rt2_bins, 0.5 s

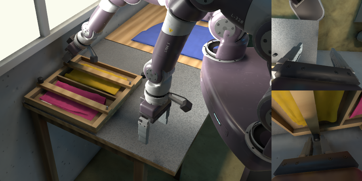R 591 -549 73, 51 -36 -78, 56 83 -1, 29. L 296 -29 143, 0 0 -100, 68 74 0, 94. Base. Camera 435 644 849, -9 -77 -63, -99 10 2

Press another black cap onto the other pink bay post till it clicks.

0 77 140 143 143 152 126 142 128 128 128 128 128 128 0 128 128 128
